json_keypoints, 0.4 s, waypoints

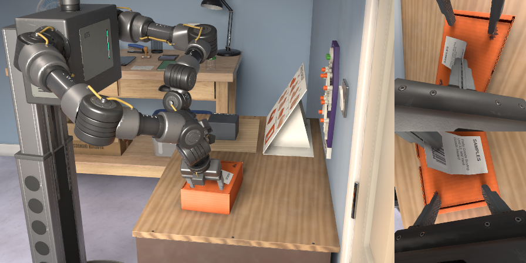R 542 -165 84, 1 58 -81, 100 2 3, 80. L 519 -84 127, 49 -20 -85, -87 -2 -50, 0. Base. Camera 902 -1486 785, -26 90 -36, 96 27 -2
{"right": {"points": [540.6, -234.6, 181.5, 492.4, -165.9, 82.3, 592.2, -163.9, 85.4]}, "left": {"points": [460.0, -61.0, 228.3, 510.7, -84.6, 121.6, 528.1, -84.2, 131.7]}, "base": [0.0, 0.0, 0.000]}

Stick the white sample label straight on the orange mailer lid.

{"right": {"points": [540.6, -233.9, 174.3, 491.3, -166.1, 75.0, 591.0, -164.0, 77.1]}, "left": {"points": [449.3, -61.6, 199.5, 499.9, -85.2, 92.8, 517.2, -84.7, 102.7]}}
